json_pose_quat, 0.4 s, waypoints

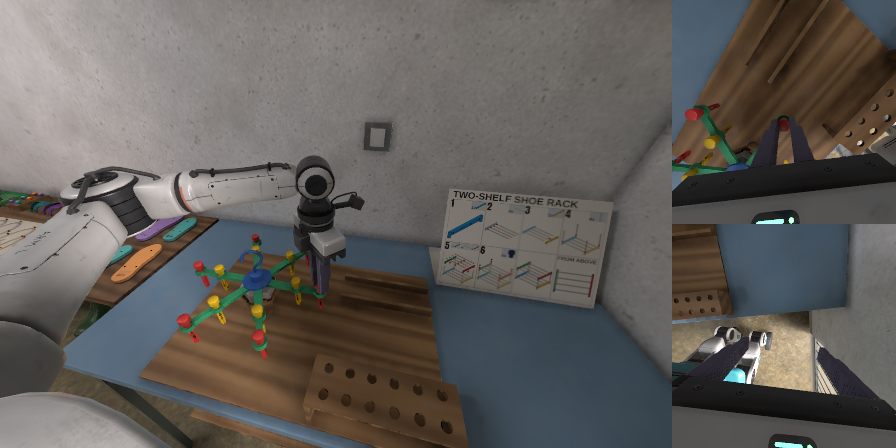R 310 -320 320, 0 0 -100, 0 -100 0, 128. L 454 231 151, 0 0 -100, -51 -86 0, 20. Base. Camera 150 40 551, 75 37 -55, 44 -90 0
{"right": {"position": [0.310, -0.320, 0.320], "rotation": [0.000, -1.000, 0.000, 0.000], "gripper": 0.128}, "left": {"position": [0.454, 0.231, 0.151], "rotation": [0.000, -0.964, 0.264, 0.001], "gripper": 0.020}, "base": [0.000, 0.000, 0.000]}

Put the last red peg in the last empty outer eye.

{"left": {"rotation": [0.000, -0.966, 0.260, 0.001], "gripper": 0.032}}
